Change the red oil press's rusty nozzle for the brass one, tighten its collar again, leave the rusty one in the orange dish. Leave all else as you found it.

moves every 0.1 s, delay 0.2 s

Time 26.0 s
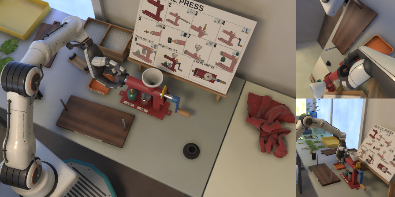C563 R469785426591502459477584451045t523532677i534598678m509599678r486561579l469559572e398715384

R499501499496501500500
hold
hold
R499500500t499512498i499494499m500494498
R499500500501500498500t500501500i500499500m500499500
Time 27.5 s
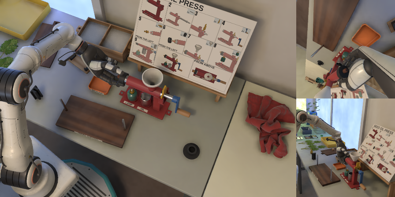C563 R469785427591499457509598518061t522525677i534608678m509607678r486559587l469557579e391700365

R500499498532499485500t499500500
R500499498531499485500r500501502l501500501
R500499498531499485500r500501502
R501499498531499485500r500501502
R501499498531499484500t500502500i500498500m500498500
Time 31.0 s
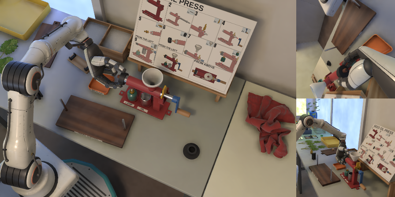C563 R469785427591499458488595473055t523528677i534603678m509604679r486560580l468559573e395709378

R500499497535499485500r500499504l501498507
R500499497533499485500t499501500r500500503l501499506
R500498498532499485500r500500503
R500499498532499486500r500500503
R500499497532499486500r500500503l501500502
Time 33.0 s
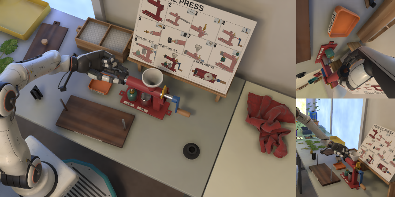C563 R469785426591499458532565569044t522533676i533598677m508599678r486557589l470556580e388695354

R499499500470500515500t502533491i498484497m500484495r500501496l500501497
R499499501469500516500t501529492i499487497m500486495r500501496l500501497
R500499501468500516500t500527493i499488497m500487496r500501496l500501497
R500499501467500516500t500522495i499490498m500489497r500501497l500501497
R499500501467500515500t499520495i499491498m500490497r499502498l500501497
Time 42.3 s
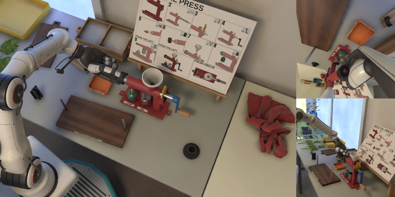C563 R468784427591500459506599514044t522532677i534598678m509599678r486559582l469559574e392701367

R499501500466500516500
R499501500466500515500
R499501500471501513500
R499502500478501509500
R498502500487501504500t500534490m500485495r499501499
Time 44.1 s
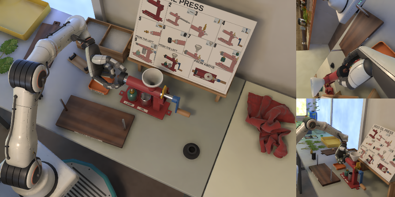C563 R468785427591501458473577442048t524530677i534599678m509599678r485561579l469559573e398718386

R500498498528500487500t500497500i500503500m500503500
R500498498533500485500t499494500i500507500m500507500r501497504l500500503
R500498498535500484500t499496500r500497509l500499505
R500499498536500484500t498498500i499504500r500498506l502496506
R500499497536499485500r500499503l501497507
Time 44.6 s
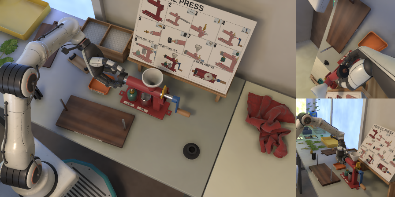C563 R468785427591498458496599487061t523525677i534607678m509607678r486558584l469559575e393706374

R500499497534499485500t499501500r500500503l500500504
R500499498532499485500l500501504
R501499498531499486500r500500503l501500503
R501499497531499486500r500500503
R500499497532499485500r500500503
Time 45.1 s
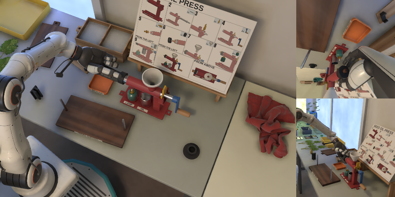C563 R468785427590500457523585548061t522525677i533608678m509608678r486557590l469556583e389697358

R500499498531499484500r500500503
R501499499532499484500
R501499499530499485500t500506500i500494500m500494500
R500499499525500487500
R500499499517500490500t500510500i500490500m500490500
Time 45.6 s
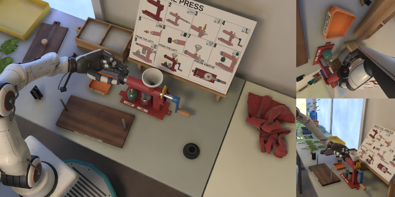C563 R468784427591501458539534585058t522527677i533606678m509606678r486557594l470556584e387695354

Rt500505500i500494500
R501500499497500500500t500501499i500499499m500498499
R501500498488500505500t501514497i499494498m500493497r500500498l500500499
R500499498480500509500t503530492i499487497m500487495r500500496l500500496
R499499499474500513500t504542487i498480495m499481493r500500496l501500496
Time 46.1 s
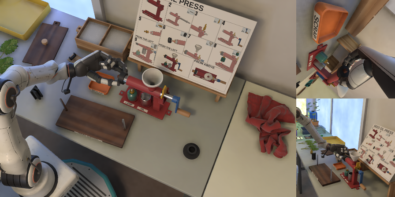C563 R468785427591500458540526588047t521531677i533600678m509600678r486557593l470556584e387696356

R499499499470500516500t504540487r500500496l501501496
R499499499469500516500t504540487i498480495m499480493r500500496l501501496
R499499500469500516500r500501496
R499500500469500516500r500501496l500501497
R499500500469500516500m500481493r500501496l500501497
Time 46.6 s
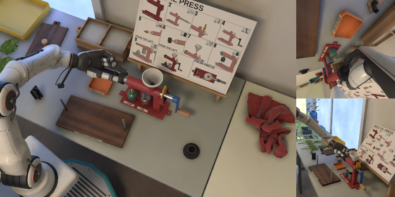C563 R468784427591499458527577557044t521533677i534599678m508599678r486557586l470557578e388695356

R499500500469500515500t504539488i497481495m500482493r500501496l500501497
R499500500468501516500t503537489r500501496l500501497
R499500500467501516500i498482496m499483494r499501497
R499501500465500516500t503536489i498483496r499502498l500501498
R499501499465500516500t502535490m499484494
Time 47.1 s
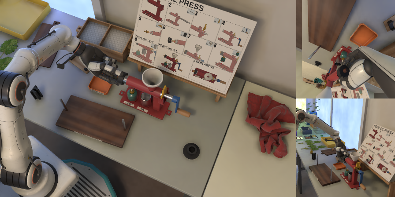C563 R468784427591500459500600501045t522533677i534599678m509599678r486559580l469559573e392702369

R499501499466501516500t502534490r500502499
R498501500469501514500t501533491i498484496m500486495
R498501500475501510500
R498502499483501506500
R497501499491501502500t500533491
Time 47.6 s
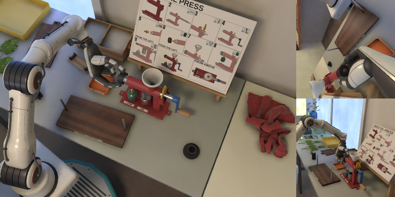C563 R468784427591502459475580446045t523533677i534599678m509598678r486561579l469559572e397716385

R496501500497501500500
R495500501
hold
hold
R497500499t499522495i499490498m500491497
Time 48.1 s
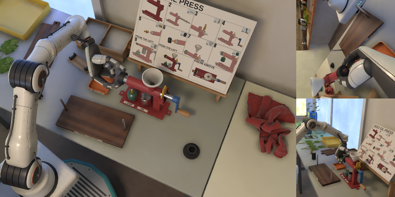C563 R468785427591501458472575440045t523532677i534599678m509598678r486561579l469559572e398718387

R499499498502500498500t500505499i500498499m500498499
R499499499507500496500t500499500i500501500m500501500
R498499499513501493500t500499500i500502500m500501500
R498499499522501489500t500499500i500502500m500502500
R499498498530500486500t500499500i500503500m500502500
R500498497535500484500t500495500i500506500m500507500r500499502l500499502
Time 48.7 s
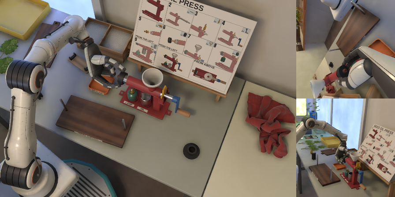C563 R468785427591499458480587455050t523529677i534601678m509600678r486561579l469559572e396714383

R500498497536500483500t499494500m500507500r500495505l501496504
R500499498536499483500t499497500r500497509l500498506
R500499498535499485500r500499505l501499504
R500499497534499485500r500500503l501499508
R500498497533499485500r500500503
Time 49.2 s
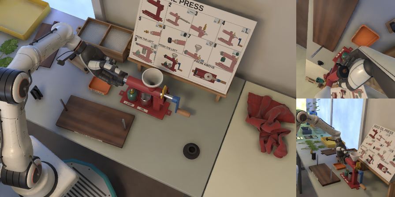C563 R468785427590499457510598519061t522525677i534607678m509608678r486557587l469557578e391700365

R500499498532499485500t499501500
R500499498532499485500r500500503
R500499498532499485500r500500503
R501499498532499484500r500500503l501500501
R501499499532499484500t500503500i499498500m500498500r500500503
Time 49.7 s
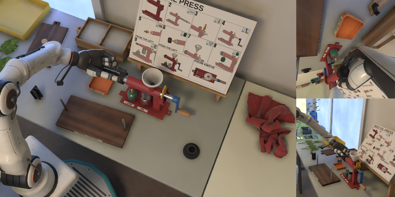C563 R468784427590500457533564570060t521526677i534607678m509608678r486557591l470555584e387695354

R500499499528499485500t500506500i499495500m500494500
R500499499523500488500t500508500i500493500m500493500
R500500499513500492500i500494500m500494500
Rt500505500i500499500m500494500
R500499499494500502500t501505499i500498500m500497499
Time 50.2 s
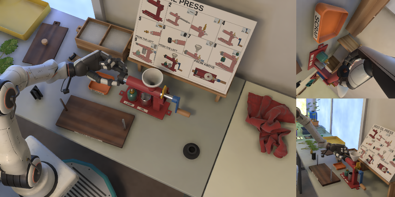C563 R468785427591501458541518589049t521532677i534601678m509602678r486557594l470555585e387696357

R500499499485500507500t502520495i499490498m500491497r500501497l500501497
R500499499477500512500t503534490i498483496m499485494r500500496l501500496
R500500499471500515500t503541487i498480495m499481493r500500496l501500496
R499500500469499516500t503539487r500500496l501501496
R499500500470499516500t504540487i498479495m500480493r500500496l501501496
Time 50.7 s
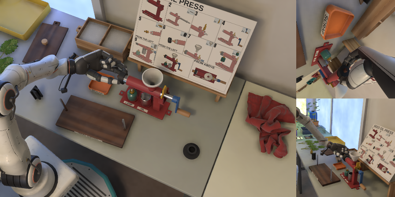C563 R468784427591499458537552578044t521534677i534600678m508600678r486557590l471555581e387695354

R499500500470500516500m500481493r500500496
R499500500469500516500r499501496l500501497
R499500500469500516500t504539488i497481495m500482494r499501496l500500497
R499500500468500516500t503537488i497482495m500483494r500501496l500501497
R499501500468500516500t503534490i497484496m500485495r500501497l500501497
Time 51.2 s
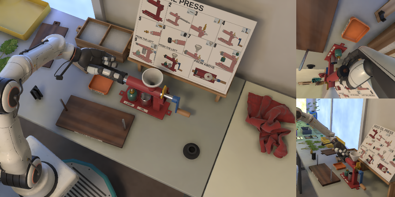C563 R468784427591500459515593533044t521534677i535599678m509599678r486557584l470557576e390698360

R499501500467501516500t502532491
R498501500465501516500t502532491i498485496m499486495r499502498l500501498
R498501499465501516500t502531491m499487495l500501499
R498501499465501516500r499502499
R498501500471501513500
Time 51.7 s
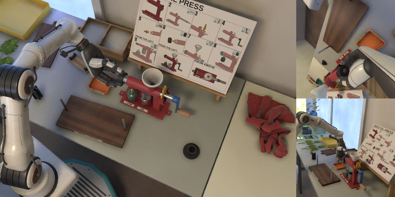C563 R468784427591501459486594469044t522533677i534599678m508599678r486559580l469559572e395709378

R499501499479501509500t501533490m500486495r500502499
R500501499487501504500t501537489i497483496m500485495
R499500499494501501500t502539488i497481495m500484494
R498500499m500483494
R497499499t501539488
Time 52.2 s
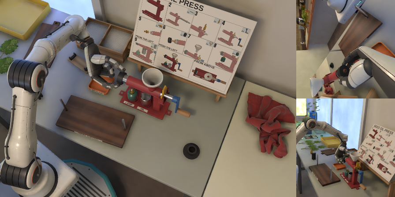C563 R467785428591501459472575440044t522534677i534599678m509598678r486561579l469559572e398718387

Rt501538488
hold
hold
R499500499500500499500t502537489i497482496m500484495
R498500499
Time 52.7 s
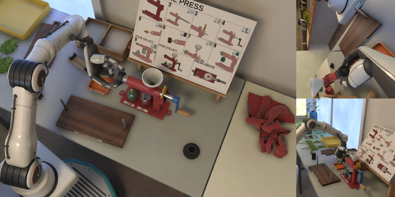C563 R466785428591501458472575440044t521534677i534599678m509599678r486561579l469559572e397719387

R495499501
R491499502t502535489i498483495m499485494
R486500505t503534490
R481499508t503533491i498484496m500485495
R477499510502501501500t503534490i497483496m500484495
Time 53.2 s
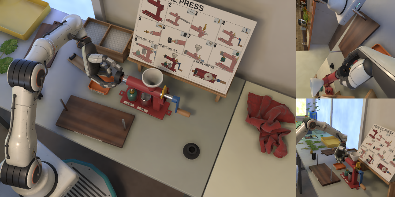C563 R462785429591500458472575440044t520534677i534599678m508599678r486561579l469559572e396719388

R475499510504502503500t503536489m500483494
R475500510507503506500i497482495
R478500509509504509500
R479501508512505511500
R480502507513506512500
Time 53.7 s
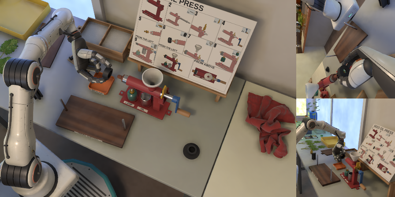C563 R449786435589512455463577448044t520534677i534599678m509599678r486561579l469559572e392720389

R481503505513506513500t504536489
R481504505514506514500
R481504505514506513500
R480504504514507513500
R481506503514507514500
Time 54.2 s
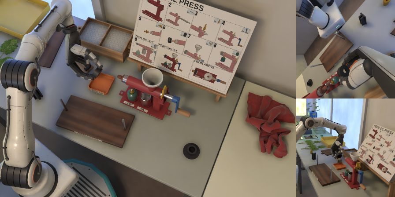C563 R437790439577543452441575472044t520534677i534599678m509599678r486561579l469559572e392715385

R481506504514507514500
R481506504514506513500
R482506503514506513500
R482505503514506514500
R482506503514507514500
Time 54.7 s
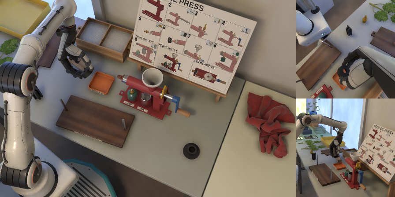C563 R425796442558570458422562497044t521534677i534600678m509599678r486561579l469559572e394708377

R483506503515507513500
R483507502515506513500
R483507502514507514500
R485507502514507514500
R486508501514507514500
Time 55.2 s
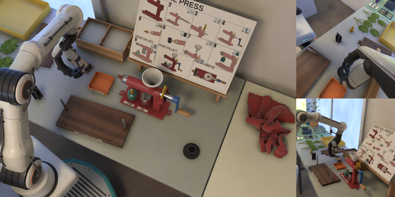C563 R414801445533590472410539520044t521534677i534600678m509599678r486561579l469559572e395702367

R486509500514507514500
R489512500514506513500
R491513499513506512500
R494516499510505510500
R497518499508504507500
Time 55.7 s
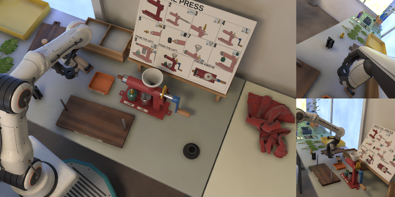C563 R405808447508599492407510536044t521534677i534599678m509599678r486561579l469559572e397698359

R499517498505502504500
R500515498
R500511498
R500507498
R500503498
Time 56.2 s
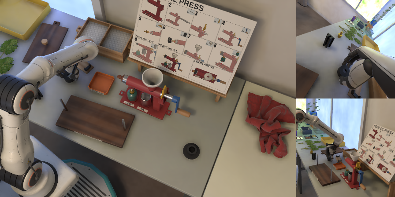C563 R404817448501600500408501539044t521534677i534599678m509599678r486561579l469559572e399699360

R500501499
R500501499
Rt504537488i498481495
hold
hold
R500502498
R500503498500501500500
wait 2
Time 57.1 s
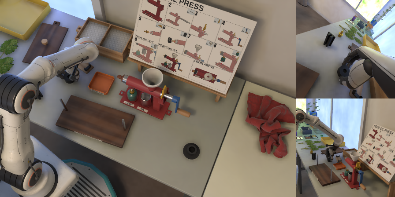C563 R404818448501600500408500540044t521534676i534599678m509599678r486561579l469559572e399699360

Rt503529493i497485497m500487496
R500503499500499500500t501510498i499495499m500495499
R500502499t500499500i500501500m500501500
Rt500499500
R500499498t500499500i500502500m500502500
R500494498500499499500t500499500i500502500m500502500
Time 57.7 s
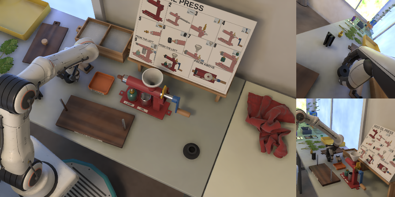C563 R403818448500600500408500540047t521532677i534601678m509600678r486561579l469559572e399699360

R501486499499499499500t500495500i500506500m500506500r500499502l500499502
R501480499499500498500t500491500i500508500m500509500
R503478498497500495500t500493500i499506500m500506500r500497508l501497507
R505478498495500491500t500497500i499502500r500498505l501498505
R508481498494500487500r500496506l502497505
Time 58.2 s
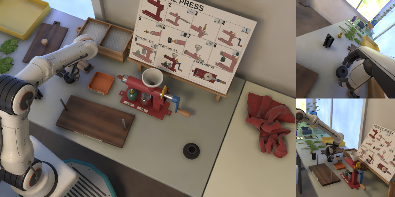C563 R404812447503600499408503539062t521525677i534608678m509608678r486560582l469558574e397697357

R510483496493500484500r500497505l501498504
R514486495492500483500
R516487495492500482500t500504500i500497500m500497500r500501505l500501504
R518489494492500482500t500509500i500492500m500492500
R520490493492500482500t500512500i500488500m500488500
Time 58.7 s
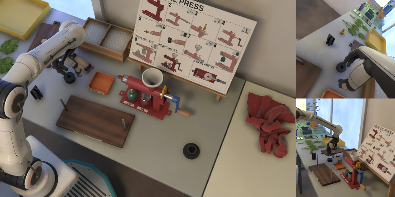C563 R411803445530595487413532537064t521523677i533609678m509609678r486555591l470554582e392695355

R522491493492500482500t500512500i500488500m500488500
R522490493491500482500t500511500i500489500m500489500
R522491493491500482500t500503500i500495500m500495500
R523491493492500482500t500503500i500496500m500496500
R523492492492500482500t500502499
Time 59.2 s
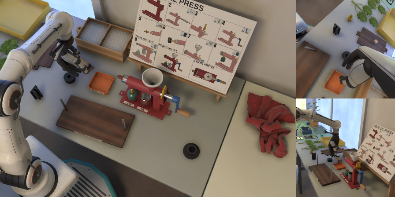C563 R424797442558577474429564531031t521540677i534592678m509593678r486557594l470556584e390696357

R523492492491500482500t501507498i500496499m500497499r500501498l501500498
R523492492491500482500t500501500i500499500m500499500r500501500l501500500
R524492491491500482500t500504499i500497499m500497499r500500499l500500499
R524493491491500482500t500498501i500502500m500501500r500500501l500500501
R525494491492500482500l500500501
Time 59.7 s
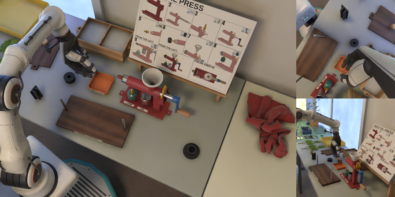C563 R438791438579549464455587520024t521543676i534589678m509589678r486557593l470556584e389699363

R525495491492500481500t500498501i500502501
R524496490491501482500
R523498490492501484500
R523498489493500486500
R521499488494500489500
